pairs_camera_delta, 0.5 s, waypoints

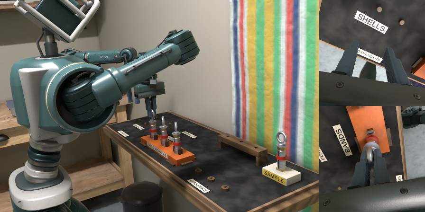R -30 29 1251, 9 96 26, -89 19 -41, 8. L -117 -25 1469, 9 96 25, 68 13 -72, 42. Base. Camera 484, -8 -96 -25

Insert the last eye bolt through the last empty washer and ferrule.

R: position x=+0 y=-1 z=+0 grip=+37 | base forward=+0 left=+0 turn_left=+0.0
